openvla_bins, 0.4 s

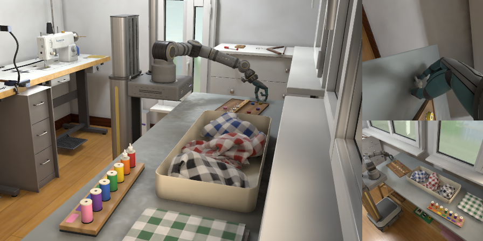R 465 -122 2150, -3 99 -11, 100 3 -2, 15, tips 12 20 105, 12 60 105, 5 36 62. Base. Camera 580, 2 -95 -32

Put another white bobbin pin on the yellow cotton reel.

128 128 128 128 128 128 27 128 133 128 128 124 128 128 128 128 128 128 128
